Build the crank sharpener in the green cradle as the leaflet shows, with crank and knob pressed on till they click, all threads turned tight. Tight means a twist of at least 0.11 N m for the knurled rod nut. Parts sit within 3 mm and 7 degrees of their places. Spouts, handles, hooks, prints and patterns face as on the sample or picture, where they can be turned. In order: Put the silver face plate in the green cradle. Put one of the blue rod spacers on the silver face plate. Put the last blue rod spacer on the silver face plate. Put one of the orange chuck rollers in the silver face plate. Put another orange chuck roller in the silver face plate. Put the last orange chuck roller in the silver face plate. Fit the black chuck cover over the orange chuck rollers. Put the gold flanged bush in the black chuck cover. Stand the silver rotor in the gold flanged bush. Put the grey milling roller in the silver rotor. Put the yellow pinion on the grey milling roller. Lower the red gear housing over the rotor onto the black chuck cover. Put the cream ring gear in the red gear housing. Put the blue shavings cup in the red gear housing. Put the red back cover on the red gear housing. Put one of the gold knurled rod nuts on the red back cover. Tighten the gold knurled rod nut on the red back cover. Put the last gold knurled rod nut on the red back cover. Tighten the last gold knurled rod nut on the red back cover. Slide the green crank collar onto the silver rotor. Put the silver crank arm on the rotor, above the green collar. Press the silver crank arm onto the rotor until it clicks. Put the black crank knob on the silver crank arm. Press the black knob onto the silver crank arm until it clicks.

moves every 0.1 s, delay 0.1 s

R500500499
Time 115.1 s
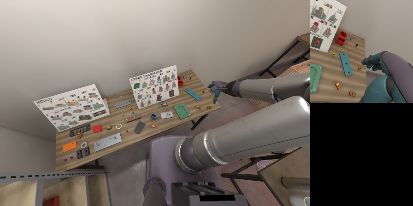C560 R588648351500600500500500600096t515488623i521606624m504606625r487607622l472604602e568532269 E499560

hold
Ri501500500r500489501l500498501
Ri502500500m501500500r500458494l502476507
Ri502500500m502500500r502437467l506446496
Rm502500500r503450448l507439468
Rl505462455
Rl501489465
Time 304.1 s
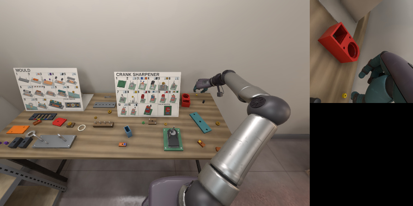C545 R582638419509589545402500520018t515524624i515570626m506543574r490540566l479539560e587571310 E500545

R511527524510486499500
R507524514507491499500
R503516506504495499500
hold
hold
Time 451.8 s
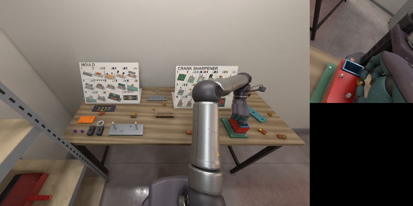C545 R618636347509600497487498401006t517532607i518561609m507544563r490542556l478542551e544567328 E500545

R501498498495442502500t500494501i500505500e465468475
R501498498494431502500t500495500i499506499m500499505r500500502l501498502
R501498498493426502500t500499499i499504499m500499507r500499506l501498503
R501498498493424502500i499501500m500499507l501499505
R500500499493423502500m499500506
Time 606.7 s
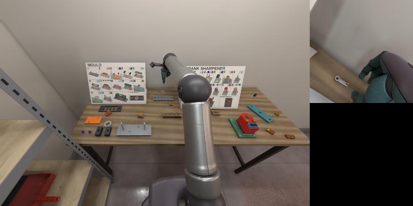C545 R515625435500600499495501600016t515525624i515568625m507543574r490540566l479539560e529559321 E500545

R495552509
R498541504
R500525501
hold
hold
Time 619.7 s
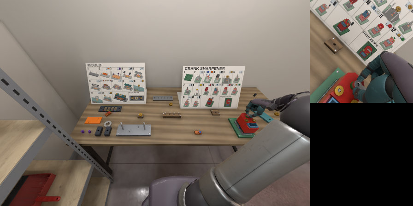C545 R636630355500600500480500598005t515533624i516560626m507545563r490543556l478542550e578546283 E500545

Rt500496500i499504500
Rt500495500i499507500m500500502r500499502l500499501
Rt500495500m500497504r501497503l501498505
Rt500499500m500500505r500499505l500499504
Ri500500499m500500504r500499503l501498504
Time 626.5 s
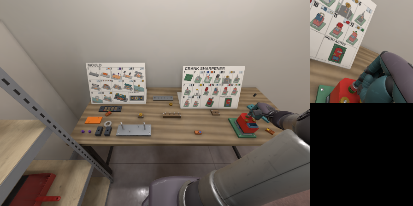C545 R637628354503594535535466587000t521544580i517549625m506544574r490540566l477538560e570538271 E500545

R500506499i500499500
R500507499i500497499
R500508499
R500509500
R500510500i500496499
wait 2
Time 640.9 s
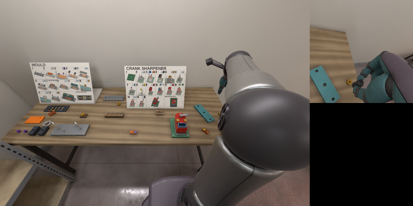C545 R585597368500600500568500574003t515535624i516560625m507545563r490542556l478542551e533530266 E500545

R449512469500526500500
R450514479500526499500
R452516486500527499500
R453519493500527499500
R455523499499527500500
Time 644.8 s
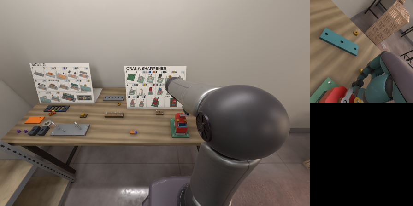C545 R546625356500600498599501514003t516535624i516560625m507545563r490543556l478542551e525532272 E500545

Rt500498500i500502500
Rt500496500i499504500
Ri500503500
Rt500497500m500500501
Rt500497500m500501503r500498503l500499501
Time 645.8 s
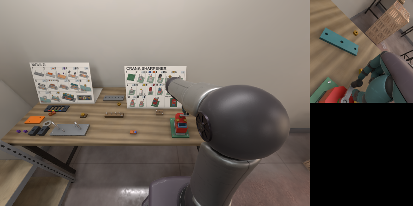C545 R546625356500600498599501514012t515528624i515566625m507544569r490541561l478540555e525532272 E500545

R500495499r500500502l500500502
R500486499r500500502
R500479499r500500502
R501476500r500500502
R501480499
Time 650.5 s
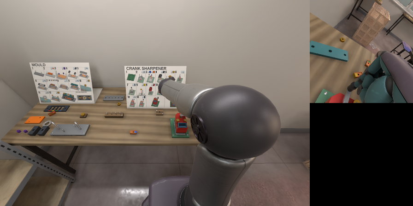C545 R546622355514599508599486496000t521544580i518546624m506544574r490540566l478538560e523532273 E500545

R500504499i499502501
R500505499
hold
R500505499
hold
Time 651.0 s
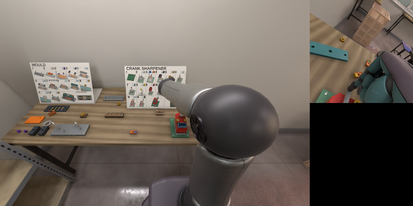C545 R546622355514599509599486496000t521544580i517549625m506544574r490540566l478538560e523532273 E500545

Ri500499500
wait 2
R500505499
R500506499
R499507499
R499508499
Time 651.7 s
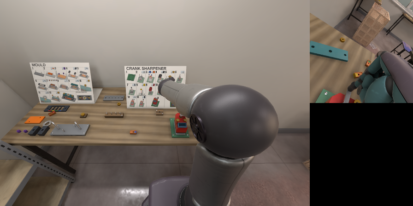C545 R546622355514599509599486496000t521544580i517548624m506544574r490540566l478538560e523532273 E500545

R499509499
hold
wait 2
R500505499
R500502499i499500500
R501499499
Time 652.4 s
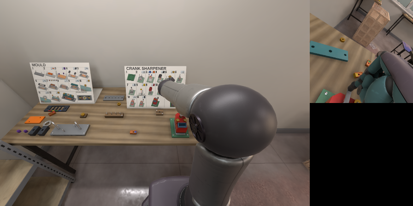C545 R546622355515599509599486496000t521544580i517548625m506544574r490540566l478538560e523532273 E500545

R501497499
R502495499
R502491499
R501482499i500499500
R499473496
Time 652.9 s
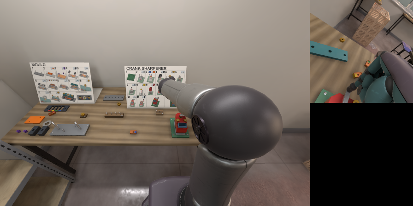C545 R547621355514599508599486496000t521544580i517548625m506544574r490540566l478538560e524532272 E500545

R493463488500501500500
R486457477i500501500
R478454467
R473456460
R470463458i500499500
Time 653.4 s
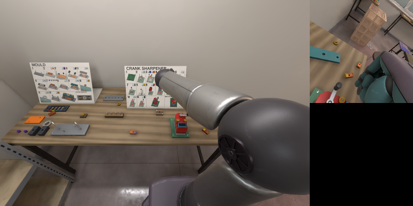C545 R542606348514599508599486495000t521544580i517548624m506544574r490540566l478538560e530530264 E500545

R470471460500499500500i500498499
R476488469i500499500
R484502480i500501500
R493509490i500501500
hold
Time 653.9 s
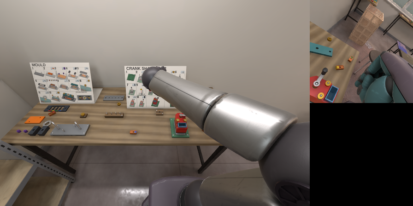C545 R532599336514599509599486496000t521544580i517547624m506544574r490540566l478538560e538530255 E500545

hold
hold
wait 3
Rt500501502i499505502m500500501
Rt499500515i498519505m500501512r500499505
Rt497484537i497539505m499509532r500501524l501498514
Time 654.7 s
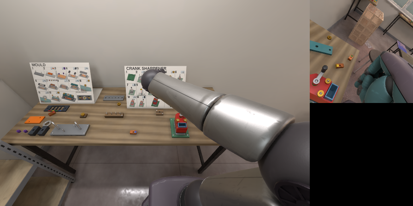C545 R531600336514599508599486496000t521544581i517548624m506544575r490540566l478538560e538530255 E500545

Rt495455541i503549500m498538546r498527550l499511538
Rt495446526i503535498m498559537r497555549l495543546
Ri503524495m499551517r497563527l494565526
Rt499481498i503511497m500528502r500536507l496553503
Rm500509499r501517498l499524495
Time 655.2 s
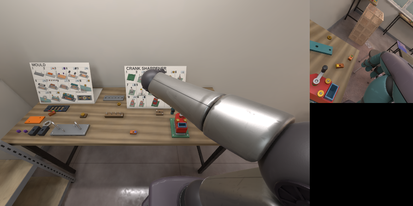C545 R531600336514599508599486496096t515491624i519603625m504601626r487596623l473589608e538530255 E500545

Rr501507498l500507497
Rl500503498
hold
Rr500501500
hold
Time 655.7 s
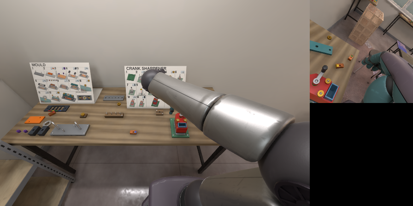C545 R531600336514599508599486496096t515488623i521606624m504606625r488606621l473601604e538530255 E500545

hold
hold
hold
hold
hold
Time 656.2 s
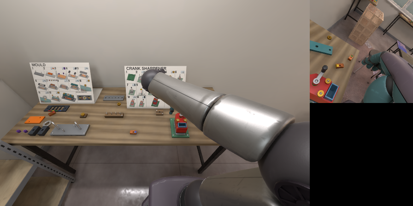C545 R531600336514599508599486496096t515488623i521606624m504606625r488607621l473601604e538530255 E500545

done
